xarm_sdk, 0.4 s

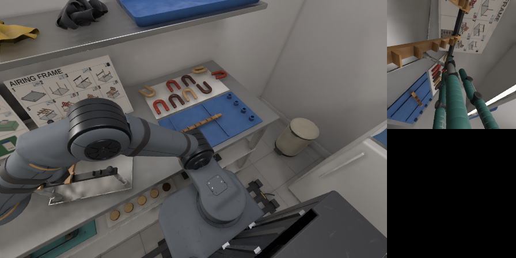R 473 306 213, 79 -37 -49, 59 69 43, 36. Base. Camera 3 132 667, 51 -30 -81, -50 -87 0
arm.set_servo_cartesian([472.7, 306.4, 212.9, 139.0, 49.1, 106.1])
arm.set_gripper_position(237)
base.move(0.0, 0.0, 0.0)

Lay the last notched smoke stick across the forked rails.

arm.set_servo_cartesian([462.8, 202.5, 187.9, 139.2, 49.3, 91.1])
base.move(0.0, -0.1, 0.0)
